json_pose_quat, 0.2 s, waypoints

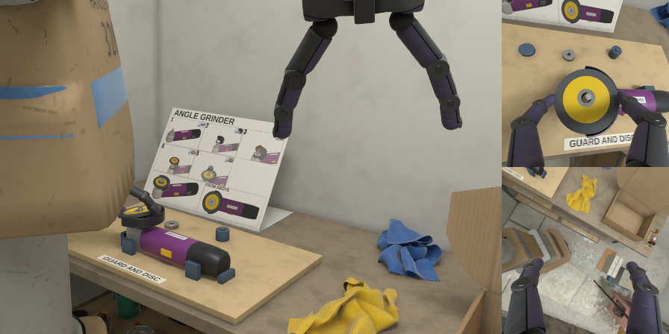R 306 -178 1235, 27 24 -93, 87 -48 13, 126, tips 0 -74 146, 0 74 147. L 200 563 892, 59 22 -77, 58 -79 21, 92, tips 0 56 146, 0 -53 147. Base. Camera 53 -583 1316, 33 91 -27, 94 -33 4
{"right": {"position": [0.306, -0.178, 1.235], "rotation": [0.035, -0.841, -0.509, -0.180], "gripper": 0.126, "thumb": [0.000, -0.074, 0.146], "index": [0.000, 0.074, 0.147]}, "left": {"position": [0.200, 0.563, 0.892], "rotation": [0.003, -0.884, -0.325, -0.335], "gripper": 0.092, "thumb": [0.000, 0.056, 0.146], "index": [0.000, -0.053, 0.147]}, "base": [0.000, 0.000, 0.000]}

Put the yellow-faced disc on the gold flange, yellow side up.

{"left": {"position": [0.201, 0.563, 0.891], "gripper": 0.078, "thumb": [0.000, 0.041, 0.146], "index": [0.000, -0.031, 0.146]}}
